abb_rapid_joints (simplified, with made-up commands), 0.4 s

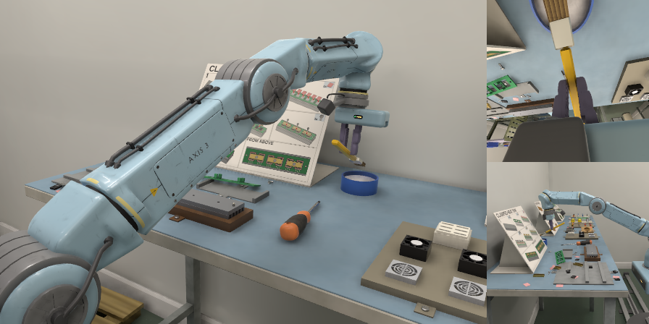R joints 9 56 -4 32 -42 124 -54, 705 -120 111, -14 0 -99, -1 -100 1, 13. Torso joints 355. Base. Camera -153 -412 335, 81 52 -28, 55 -84 2
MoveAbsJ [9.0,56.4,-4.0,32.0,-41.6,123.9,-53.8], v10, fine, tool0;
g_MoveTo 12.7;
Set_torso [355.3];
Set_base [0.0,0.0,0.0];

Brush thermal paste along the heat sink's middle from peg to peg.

MoveAbsJ [9.1,56.7,-3.9,32.2,-41.3,123.3,-53.4], v10, fine, tool0;
g_MoveTo 7.0;
Set_base [0.0,-0.1,0.0];
